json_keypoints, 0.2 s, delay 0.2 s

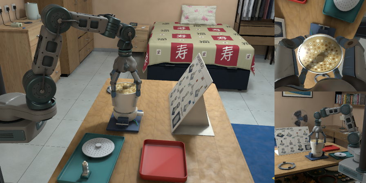R 546 98 175, 0 0 -100, -75 66 0, 133, tips 0 -76 158, 76 0 159, 0 76 159, -76 0 158. Base. Camera 554 -1037 675, 4 91 -41, 100 -4 1
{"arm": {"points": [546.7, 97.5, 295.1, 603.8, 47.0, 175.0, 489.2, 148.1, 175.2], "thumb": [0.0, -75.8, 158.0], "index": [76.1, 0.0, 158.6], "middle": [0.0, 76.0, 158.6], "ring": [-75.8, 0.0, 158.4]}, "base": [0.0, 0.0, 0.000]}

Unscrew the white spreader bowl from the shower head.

{"arm": {"points": [546.8, 97.4, 295.0, 596.0, 30.5, 174.8, 497.1, 164.4, 175.1], "thumb": [0.0, -84.0, 158.0], "index": [84.3, 0.0, 158.3], "middle": [0.0, 84.2, 158.4], "ring": [-84.0, 0.0, 158.2]}}
